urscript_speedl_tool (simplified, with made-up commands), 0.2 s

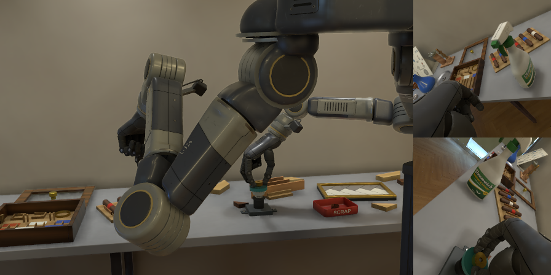R 135 395 1322, 0 100 0, -100 0 -9, 17, tips 14 30 124, 24 61 126, 6 63 125, -10 41 57, -22 41 52. L -137 262 1019, 0 100 0, 60 0 -80, 31, tips 15 -15 124, 15 -78 125, 7 -44 74, -10 -40 66, -21 -39 60. Base. Camera 487, -1 20 98, 100 3 0

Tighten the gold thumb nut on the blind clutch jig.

right: speedl(in_tool([0.001, 0.002, 0.001, 0.01, 0.00, 1.62]), a=5)
right: rq_move(250)
right: set_thumb([0.000, 0.000, 0.000])
right: set_index([0.000, 0.000, 0.000])
right: set_middle([0.000, 0.000, 0.000])
right: set_ring([0.000, 0.000, 0.000])
right: set_little([0.000, 0.000, 0.000])
left: speedl(in_tool([0.000, 0.000, 0.000, 0.00, 0.00, 0.00]), a=5)
left: rq_move(173)
left: set_thumb([0.000, 0.000, 0.000])
left: set_index([0.000, 0.000, 0.000])
left: set_middle([0.000, 0.000, 0.000])
left: set_ring([0.000, 0.000, 0.000])
left: set_little([0.000, 0.000, 0.000])
set_base([0.000, 0.000, 0.00])
